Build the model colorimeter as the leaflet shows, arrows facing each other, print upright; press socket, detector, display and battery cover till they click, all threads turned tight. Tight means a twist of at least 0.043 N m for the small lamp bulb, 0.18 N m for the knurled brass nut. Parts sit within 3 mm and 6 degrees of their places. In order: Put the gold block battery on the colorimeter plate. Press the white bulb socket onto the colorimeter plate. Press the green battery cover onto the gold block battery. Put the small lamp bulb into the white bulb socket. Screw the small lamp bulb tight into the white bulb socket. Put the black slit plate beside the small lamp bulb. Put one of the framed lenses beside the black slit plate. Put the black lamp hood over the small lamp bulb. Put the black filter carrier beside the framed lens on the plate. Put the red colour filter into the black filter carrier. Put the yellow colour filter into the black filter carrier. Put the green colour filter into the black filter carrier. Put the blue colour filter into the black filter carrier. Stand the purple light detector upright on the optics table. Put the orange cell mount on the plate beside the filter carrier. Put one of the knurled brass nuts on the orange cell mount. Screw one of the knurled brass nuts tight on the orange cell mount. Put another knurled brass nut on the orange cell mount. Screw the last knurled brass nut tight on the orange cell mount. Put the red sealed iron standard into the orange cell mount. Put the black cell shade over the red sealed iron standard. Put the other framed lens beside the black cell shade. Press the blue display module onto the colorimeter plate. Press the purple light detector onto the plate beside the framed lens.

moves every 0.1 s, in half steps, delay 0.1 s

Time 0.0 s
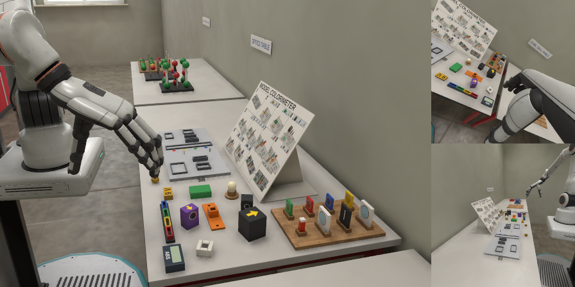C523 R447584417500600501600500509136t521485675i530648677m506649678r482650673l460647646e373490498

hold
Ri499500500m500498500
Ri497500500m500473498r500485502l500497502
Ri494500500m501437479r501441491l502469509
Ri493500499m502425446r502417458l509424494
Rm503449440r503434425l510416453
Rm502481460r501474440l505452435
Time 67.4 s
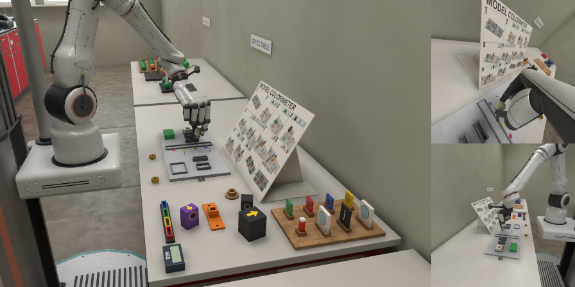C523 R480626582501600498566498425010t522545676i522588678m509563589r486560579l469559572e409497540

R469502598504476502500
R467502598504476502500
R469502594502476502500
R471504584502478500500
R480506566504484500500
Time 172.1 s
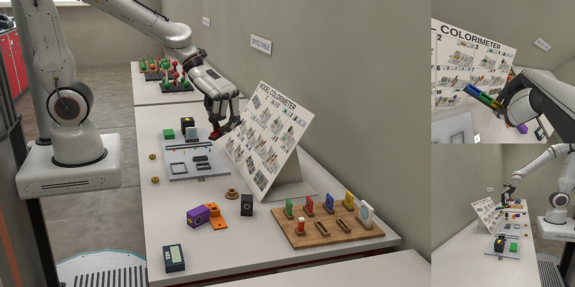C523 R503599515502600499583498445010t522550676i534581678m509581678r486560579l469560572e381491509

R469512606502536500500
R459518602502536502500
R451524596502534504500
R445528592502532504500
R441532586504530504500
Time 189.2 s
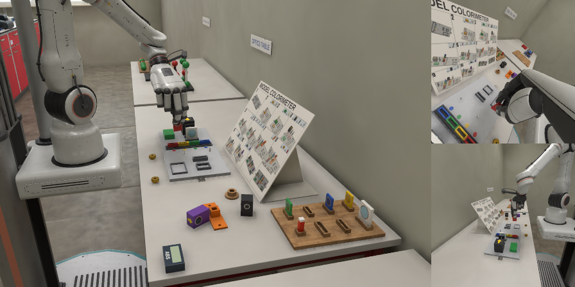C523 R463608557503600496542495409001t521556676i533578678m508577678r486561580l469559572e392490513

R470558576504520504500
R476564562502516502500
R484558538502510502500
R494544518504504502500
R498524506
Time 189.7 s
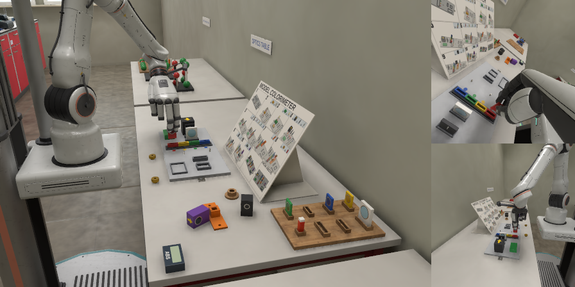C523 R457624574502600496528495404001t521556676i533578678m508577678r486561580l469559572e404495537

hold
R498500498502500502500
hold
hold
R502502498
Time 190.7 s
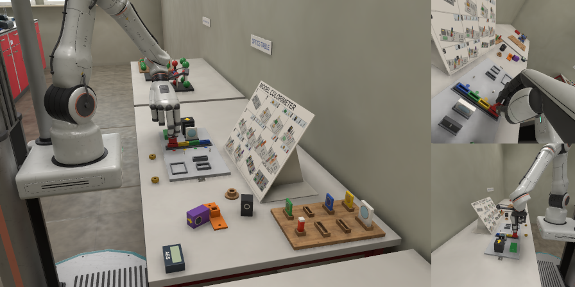C523 R457628574501600498527498404001t521556676i533578678m508577678r486561580l469559572e405496538

R500508498
R500508498
R500508498
R500510498
R500512498
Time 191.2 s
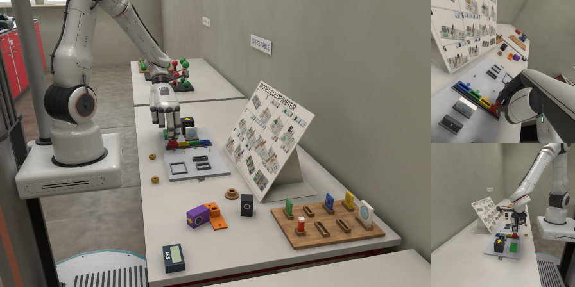C523 R457630574501600498527498404001t521556676i533578678m508577678r486561580l469559572e406496540

R500512498t500515495i498491497
hold
R500498498
hold
hold
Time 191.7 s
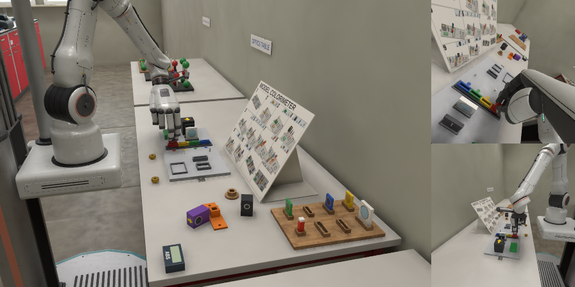C523 R457631574501600498527498404001t521556676i533578678m508577678r486561580l469559572e406497540

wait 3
Rt501514495i499492497m500492496
R498500498t500506498i499497499m500496498
Rt500499500i500501500m499500500
Rm500501500
Rt500499500i500502500m500502500
Rt500498500i500502500m500502500
Rt500496500i500504500m500504500
Rt500496500m500504500r500497504l501498505
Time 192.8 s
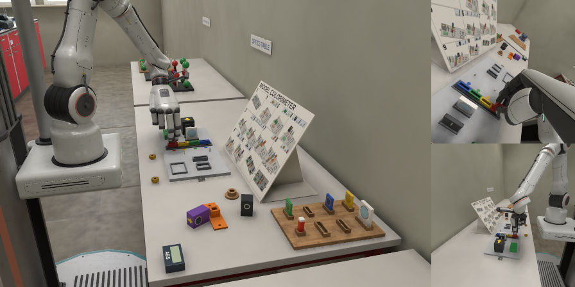C523 R457631574501600498527498404007t521552677i533581678m508580678r486561580l469559572e406497540

Rr500496506l500498505
Rm501502500r500499507l501497508
Rr500499505
R500494498l500500504
R500486498r500500503l501500503
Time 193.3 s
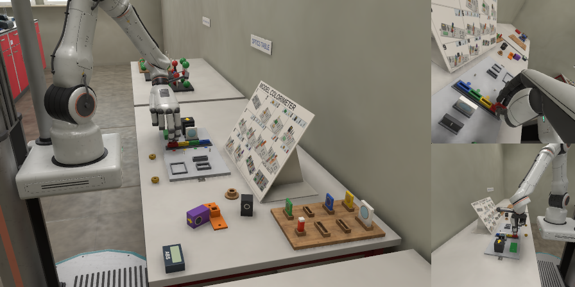C523 R457631574501600498527498404014t521549677i533584678m509584678r486558588l469555581e406497540

R500474498r500500503
R500466498r500500503l501500502
R500464498r500500503l500500502
R500470498
R500480498
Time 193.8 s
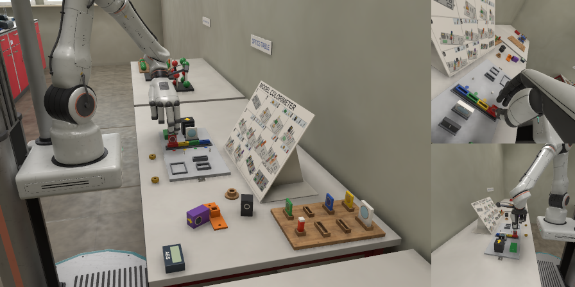C523 R457623574501600498527498404014t521549677i533584678m509584678r486558593l470556585e404495535

hold
hold
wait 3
R500500496
hold
hold
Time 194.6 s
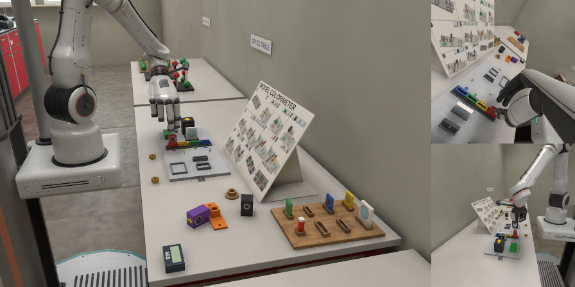C523 R457622574501600498527498404014t521549677i533584678m509584678r486558593l469556585e403494535

R500498496
B500494500
B501480500
B501464500
B501454500
B501453500
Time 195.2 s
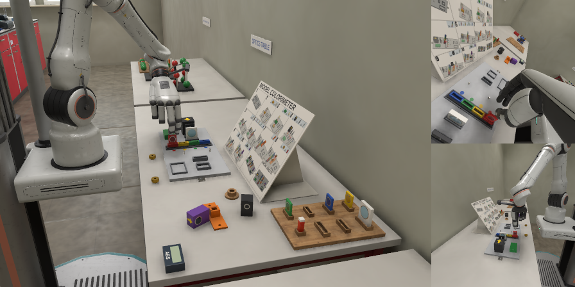C523 R459622566501600497527497404014t521549677i533584678m509584678r486558593l469556585e405494527

B501463500
B501478500
hold
hold
hold
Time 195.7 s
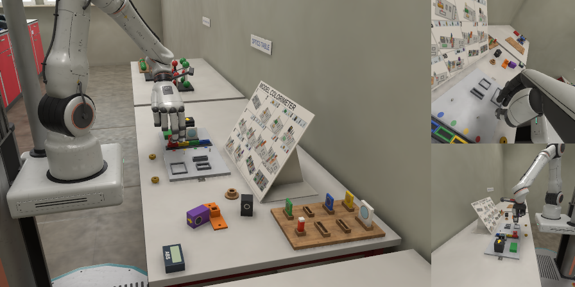C523 R463622550501600498527498404014t521549677i533584678m509584678r486558593l469556585e409494512

hold
hold
R506476484500496500500t500497500i500503500m500502500
R516454468500492500500t500496500i500504500m500504500
R530444442502486498500
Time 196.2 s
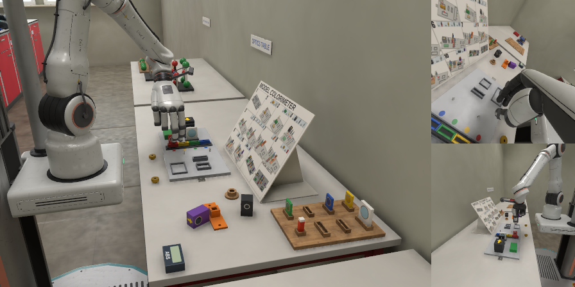C523 R464619549501600498529498404017t521547677i533586678m509585678r486558593l469556585e407493507

R542452422502482496500
R551460410500478496500
R557468408500476496500
R559476408500476496500
R563480408500476494500
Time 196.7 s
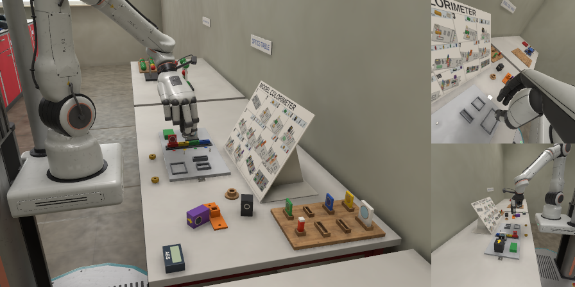C523 R477608528503600501547500412022t521545677i533588678m509588678r486558593l469556585e395490487

R565482410500478494500
R567484412500478494500
R571488412498476494500
R573490414498476494500
R575490418500476494500
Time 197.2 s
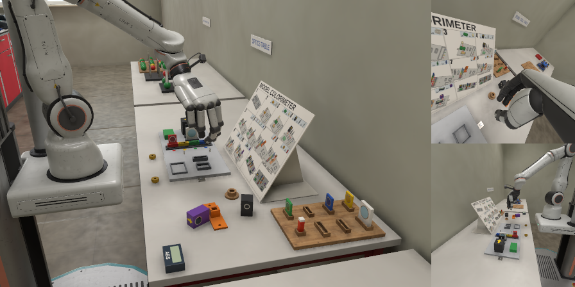C523 R493605506504600504564500423022t521545677i533588678m509588678r486558593l469556585e386491483

R579492418500476494500
R580494422500476494500
R582496427502474494500
R584496431502474494500
R582496435502476494500
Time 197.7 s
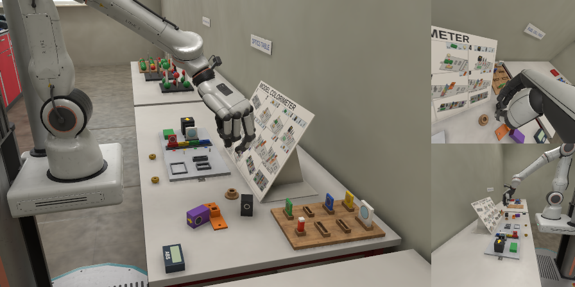C523 R514603486504600508580501441022t521545677i533588678m509588678r486558593l469556585e391490488

R574498444500480494500
R568498450500482494500
R562500458500482494500
R560500462502484494500
R558502468502484496500
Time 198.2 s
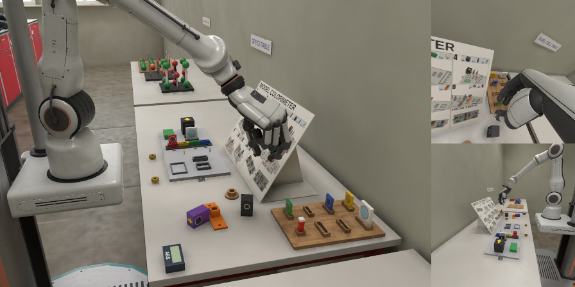C523 R535603472504599511592500460022t521545677i533588678m509588678r486558593l469556585e412492486

R558504470502484496500
R562506472502482498500
R570508474502480498500
R584510477504476498500
R594514479504472496500
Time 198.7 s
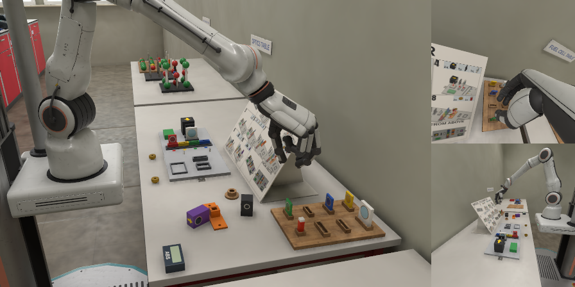C523 R553605465502599514597501477022t521545677i533588678m509588678r486558593l469556585e430497480

R604520487506470496500
R606526499506468498500
R606532513506468498500
R600540523506470496500
R588550531506472496500
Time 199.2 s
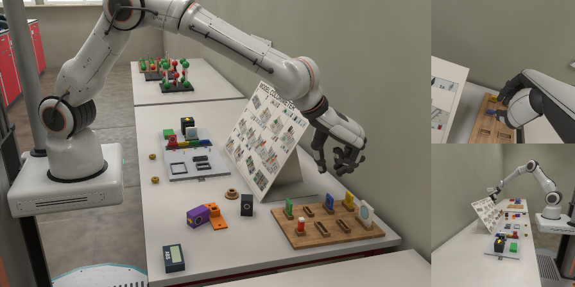C523 R578610463497598518600502503022t521545677i533588678m509588678r486558593l469556585e453512472

R570558532506476496500
R542554526504486496500
R520544514502494496500
R506522506
hold
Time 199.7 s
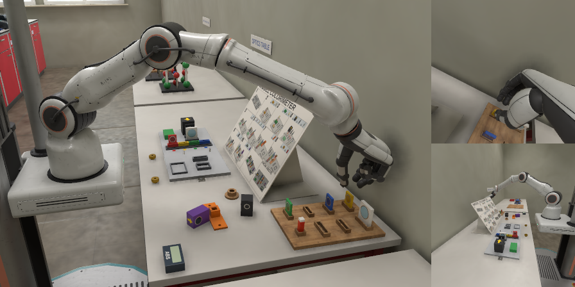C523 R593623469494598520598501522022t521545677i533588678m509588678r486558593l469556585e469532469

R498500502
hold
hold
hold
R498496504
hold
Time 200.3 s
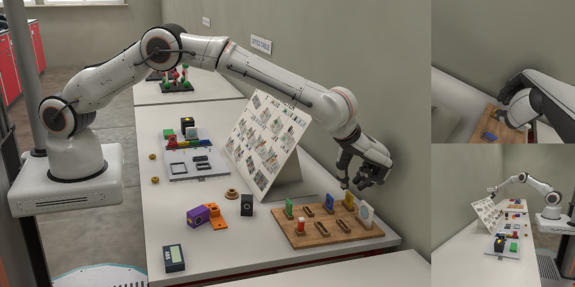C523 R593625470495598520598500522022t521545677i533588678m509588678r486558593l469556585e469532469

R498496504
hold
hold
R494498494500502500500
R492498486500504500500
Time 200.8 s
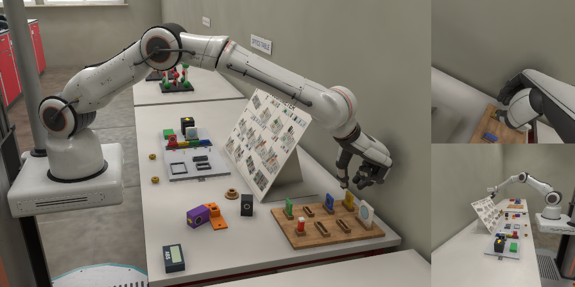C523 R593625470495598520598500521022t521545677i533588678m509588678r486558593l469556585e469532469

R492498488500504500500
hold
hold
hold
R500506500500498500500
R500516498
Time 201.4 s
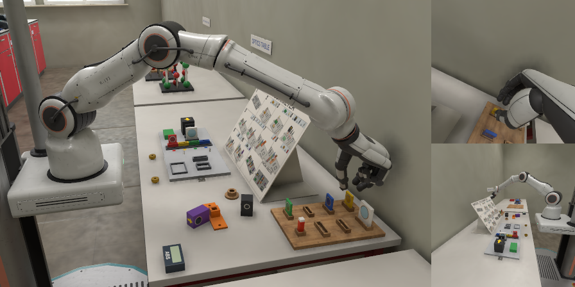C523 R593625468496598521598500520022t521545677i533588678m509588678r486558593l469556585e469531469

R500526498500496500500
R498528498
R498526498500498498500
R498520500t501504500i500497500m500497500
R498512500i500499500m500498500
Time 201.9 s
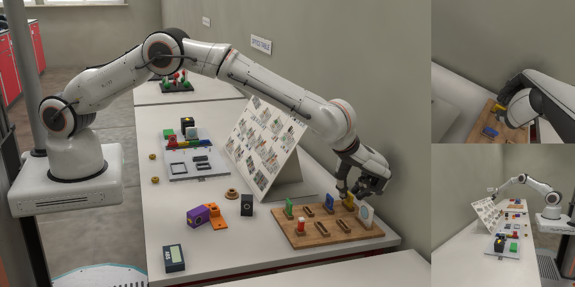C523 R593632467496598520598500522021t521545677i533588678m509588678r486558593l469556585e471535468

R498508502t501509498i500497499m500496498r500500498l501500498
Rt500501500i500499500m500499500r500499500l501500500
Rt500505498i500497499m500497499r500500499l500500499
Rt500498501i500500501m500499501r500500501l500500501
Rt500501501i500497501m500496501r500500501
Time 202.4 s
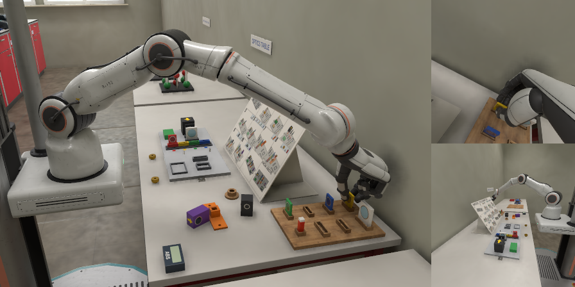C523 R593634468496598520598500522010t522553675i533584678m509583677r486557593l470556584e471536468

Ri500497500m500496500
Rt500504501i500494500m500494500
Rt500505500i500494500m500494500
Rt500506500i500495500m500495500
Rt500505498i500498499m500498499
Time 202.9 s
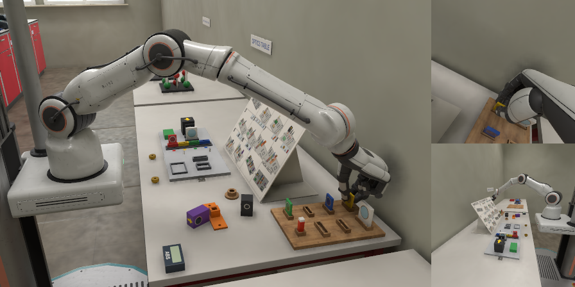C523 R593634468496598520598500522003t522554678i534579679m509577679r486557594l470556585e471536468

Rt501512496i499496498m499496497r500500497l500500497
Rt501518494i498493497m499493496r500500496l501500496
Rt501519494i498491497m499492496r500500496l501501496
Rm499491496r500500496l501501496
R498496500r500500496l501501496
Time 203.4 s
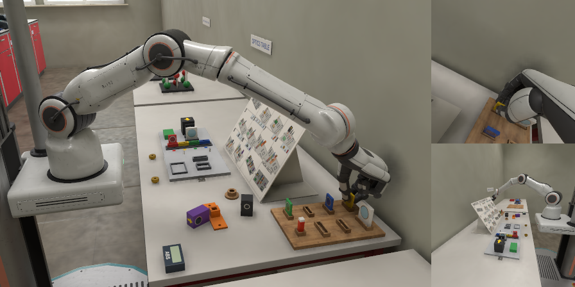C523 R593634468496598520598500522001t521556677i534578678m509577678r486557589l470556581e471536468

Rr500501496l501501497
R498492500r500501496l500501497
R498486500
R498478500r499501496l500501497
R498472500
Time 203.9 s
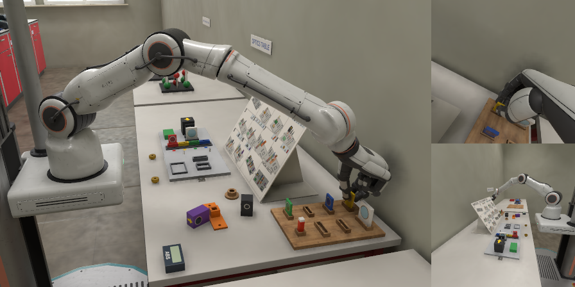C523 R593632467496598521598500522001t521556677i534578678m509577678r486558583l470558575e471535468

R498472502t502518493i498491496r499502498l500501497
R498478502
Ri498491497r500502499l500501499
hold
R498498500
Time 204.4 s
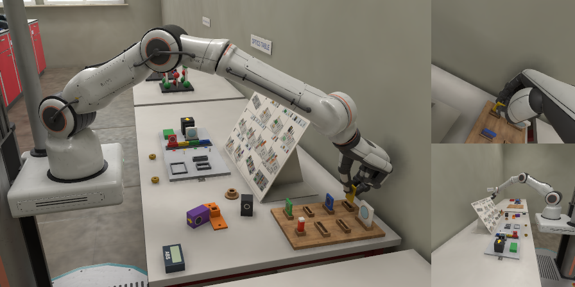C523 R593627468496598520598500522001t521556677i533578678m509577678r486560580l469559572e470533468

hold
R496492500
R494470498500502500500
R488444494500504500500
R472420486500508500500
R454412480500514500500
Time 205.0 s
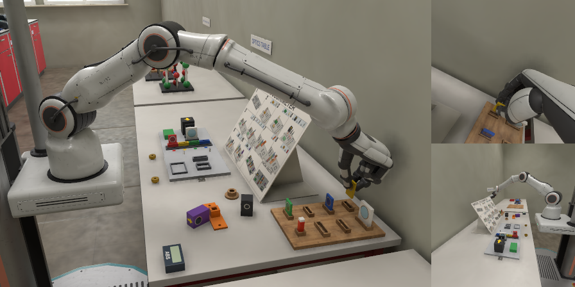C523 R592621467496598521598500521001t521555677i533578678m509577678r486560580l469560572e468530468

R436414478498520498500
R422424480498526500500
R408436487500530500500
R400446497500530500500
R396458513500530500500
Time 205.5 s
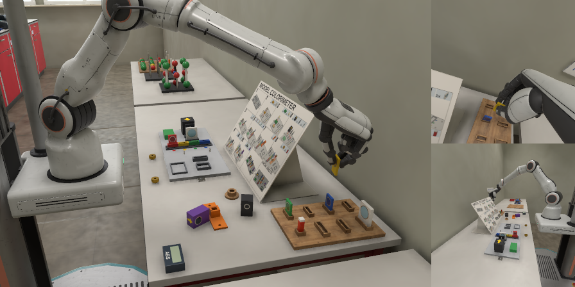C523 R575601462503598521600498500001t521555677i533578678m509577678r486560580l469560572e447507472

R396466527498532502500
R402476537498530502500
R410480541498526502500
R422486542500522502500
R432490542500518502500
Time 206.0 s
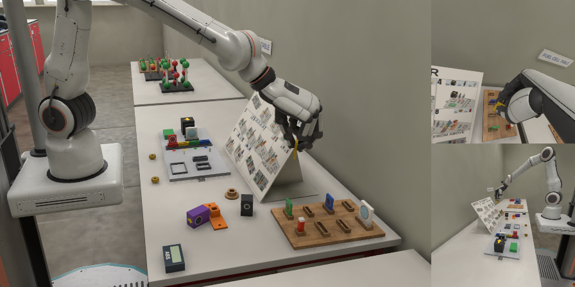C523 R549593468510598519596496471001t521555677i533578678m509577678r486560580l469560572e417493483

R442494542498516502500
R446494542498516502500
R448496544500514502500
R448498544500514502500
R448498548500516504500
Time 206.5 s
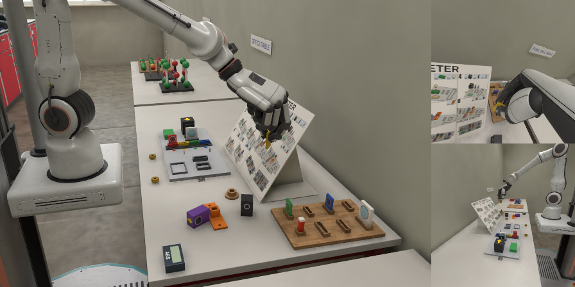C523 R534591479514598516590495456001t521555677i533578678m509577678r486560580l469560572e399490488

R446498554500516502500
R440502564500518502500
R434504572500520502500
R432506580500522502500
R431506584500522502500
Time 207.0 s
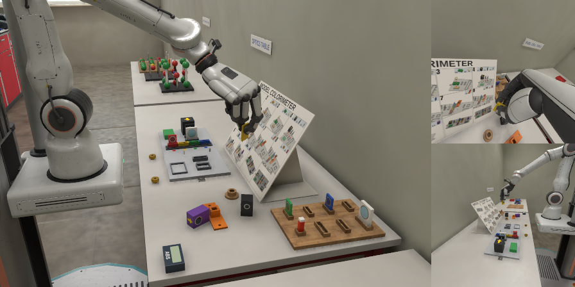C523 R518591494517598513580494441001t521555677i533578678m509577678r486560580l469560572e384491487

R431510588500520502500
R433512590500520502500
R435514592500520504500
R437516594500520504500
R439518594502520504500
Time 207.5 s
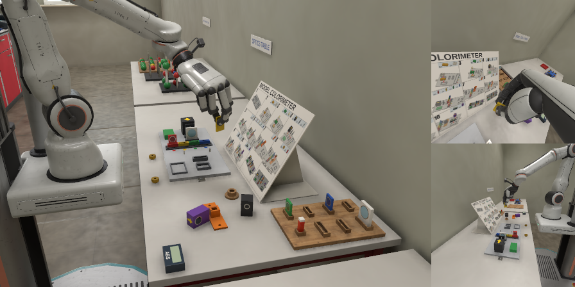C523 R500593516521598508566492426001t521555677i533578678m509577678r486560580l469560572e383492480

R443520594502520504500
R445524594502520504500
R445526596500518504500
R445530596500518504500
R449532594502518504500
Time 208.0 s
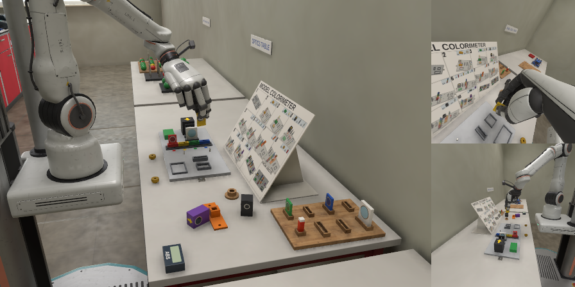C523 R485598541522597503550491414001t521555677i533578678m509577678r486560580l469560572e398490491

R453538592502518502500
R455542592502518502500
R457552588502516504500
R459560584502516504500
R468570570502514502500
